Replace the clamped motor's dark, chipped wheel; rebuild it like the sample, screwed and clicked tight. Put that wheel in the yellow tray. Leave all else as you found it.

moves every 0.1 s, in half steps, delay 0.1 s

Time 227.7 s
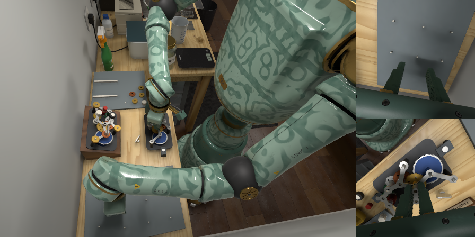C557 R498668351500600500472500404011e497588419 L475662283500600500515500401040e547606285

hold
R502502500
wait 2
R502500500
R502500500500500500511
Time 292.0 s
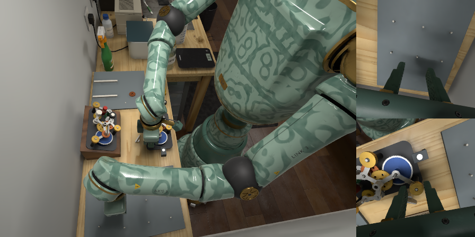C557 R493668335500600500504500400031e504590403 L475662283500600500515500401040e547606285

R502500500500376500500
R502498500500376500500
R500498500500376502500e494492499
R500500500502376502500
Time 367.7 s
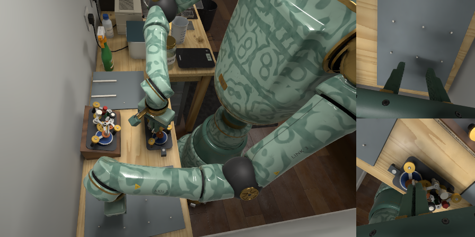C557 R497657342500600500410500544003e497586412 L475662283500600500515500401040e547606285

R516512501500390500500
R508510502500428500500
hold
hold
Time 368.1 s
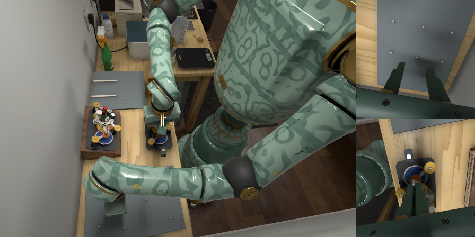C557 R501659342500600500404500473003e498587412 L475662283500600500515500401040e547606285

hold
R502504502
R502510502
R502512502
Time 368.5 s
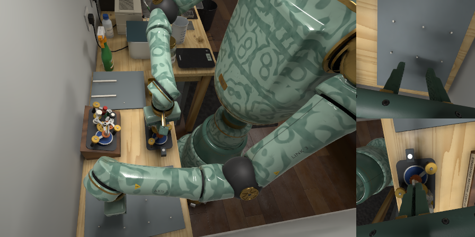C557 R501660342500600500404500471003e498587412 L475662283500600500515500401040e547606285

R502512500
R502510500
R500508500500508500500
R500504500500548500500
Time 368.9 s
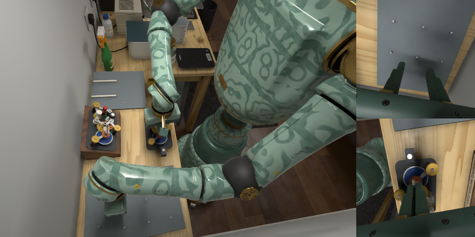C557 R501662342500600500404500472003e499589412 L475662283500600500515500401040e547606285

R502502500500594500500
R502502500500620500500
R502502500498626500500
R502502500498626500500
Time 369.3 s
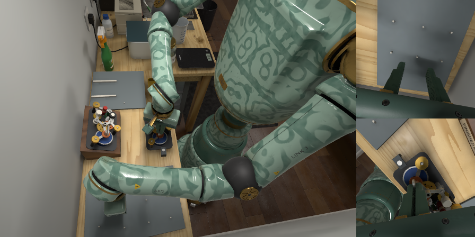C557 R501662342500600500407500536003e499589412 L475662283500600500515500401040e547606285

R502502500498626498500
R502502500498626498500
R502502500498626500500
R502502500498626498500
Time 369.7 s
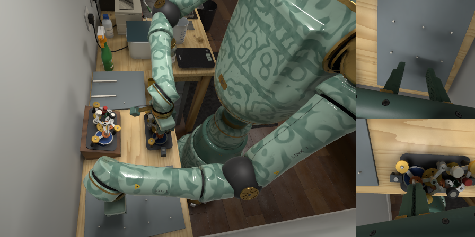C557 R501663342500600500471500596003e500590412 L475662283500600500515500401040e547606285

R502502498498626498500
R502502498498626498500
R504502499498628498500
R504500499498628498500
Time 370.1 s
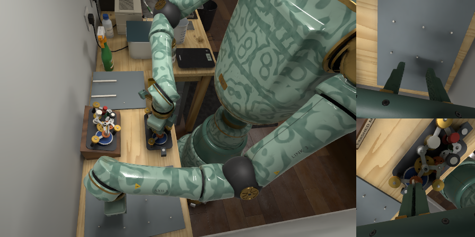C557 R501663343500600501557500582003e500591412 L475662283500600500515500401040e547606285

R504500499497626497500
R504500499497626497500
R504500499497624497500
R505500497496626499500
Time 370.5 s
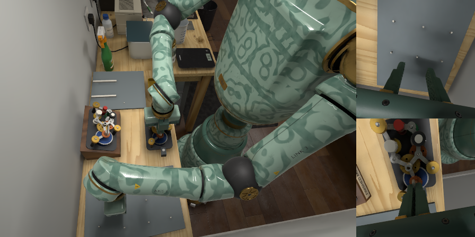C557 R501663343500600501600500507003e501592413 L475662283500600500515500401040e547606285

R505500497496626499500e503502503
R505500497496624499500
R505500497496626499500
R505500497496626499500
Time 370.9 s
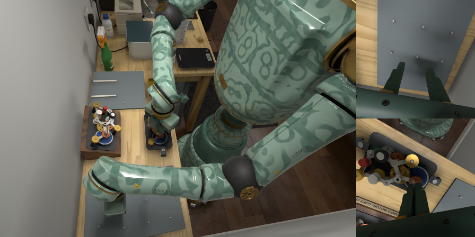C557 R501663343500600501575500434003e502593412 L475662283500600500515500401040e547605285

R505500497496616501500
R505500497498574502500
R505500497498530502500
hold
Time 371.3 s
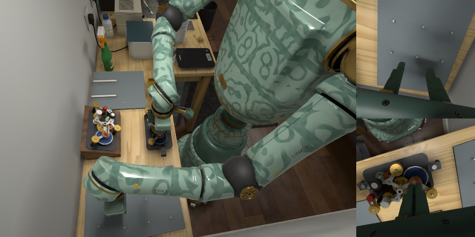C557 R501663342500600501507501400003e503594413 L475662283500600500515500401040e547605285

hold
R502498500500500500500
hold
hold
hold
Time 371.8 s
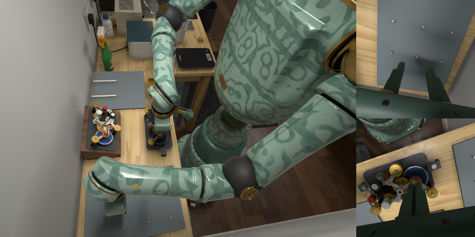C557 R501663342500600501506501400003e503594413 L475662283500600500515500401040e547605285

R502498500500500500500
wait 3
R502498500500500500540
R502500498500498500540
R505500497498488502540
R502500498498448502510
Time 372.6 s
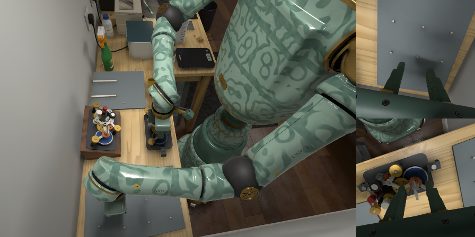C557 R502663342500600501507501400043e503594413 L475662283500600500515500401040e547605285

R500500500500404500500
R500498502502382500500
R500498502502378502500
R500498502500376502500
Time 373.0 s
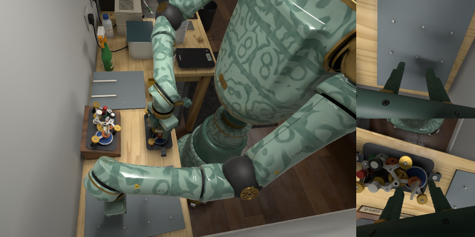C557 R502663342500600500568500426046e502593413 L475662283500600500515500401040e547605285

R500500500500376500500
R500500500502376500500
R500498500502376502500
R500498502500376502500
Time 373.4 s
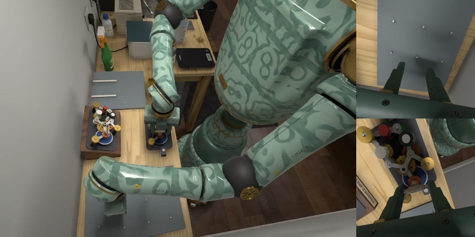C557 R502663342501600500600499496046e501592413 L475662283500600500515500401040e547605285

R500498502500376502500
R500498502502376502500
R500498502502376502500
R500500500502376502500
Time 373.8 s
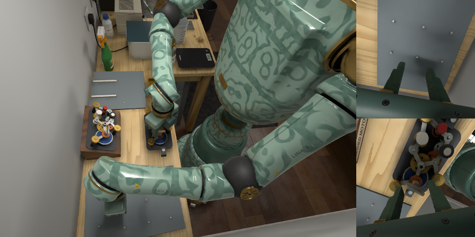C557 R501662342500600500566500575046e500591413 L475662283500600500515500401040e547605285

R500500500500384500500
R500500500500424500500
R500498502500478500460
R502498502500544500460
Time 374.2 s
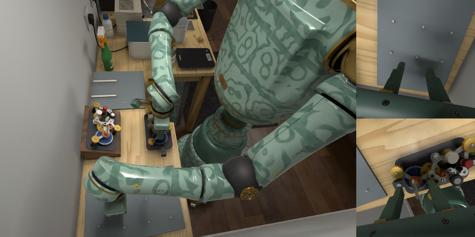C557 R501663343500600500495500600046e500590412 L475662283500600500515500401040e547605285

R502500500500596500460
R502500500498620500487
R502502500498624498500
R502502500498624498500
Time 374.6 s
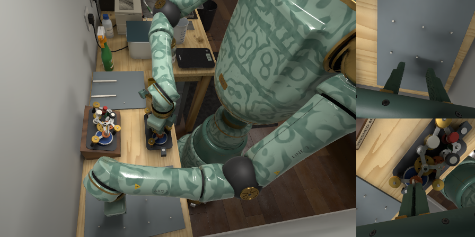C557 R501662343500600500557500582003e500590413 L475662283500600500515500401040e547605285

R500502500498626498500
R500502500498626498500
R500502500498626500500
R500502500498624500500
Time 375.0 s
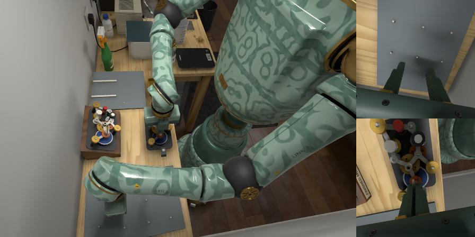C557 R501662343500600501600500506003e501591413 L475662283500600500515500401040e547605285

R500502500496624499500
R500502500496626499500
R500502500498626500500
R500502502498624500500
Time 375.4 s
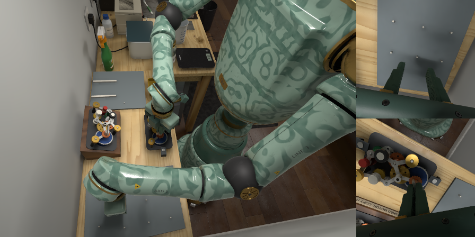C557 R501662343500600500575500434003e502593413 L475662283500600500515500401040e547605285

R498502502498616500500
R498502502498574500500
R498502502500530502500
hold
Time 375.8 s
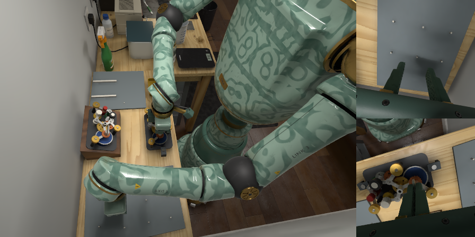C557 R501662342500600500509500400003e503594413 L475662283500600500515500401040e547605285

hold
R500500500500500500500
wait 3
R500500502500498500540
R498500502500488502540
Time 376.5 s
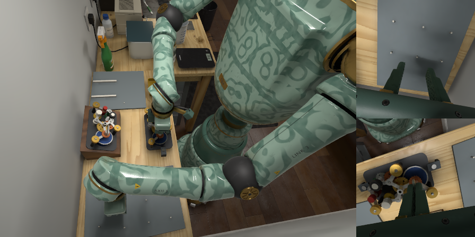C557 R501662342500600500506500400003e503594413 L475662283500600500515500401040e547605285

R498500502500448502535
R500500500500404500500
R502500500500382500500
R502500500500376500500
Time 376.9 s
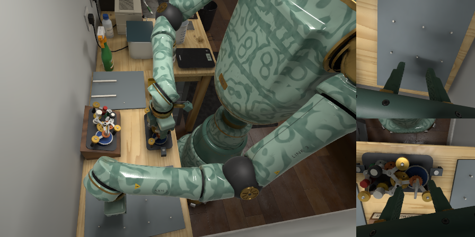C557 R501663343500600500540500408046e502594414 L475662283500600500515500401040e547605285

R502500500500376502500
R502498500502378502500
R502498500502378502500
R500498500502376500500
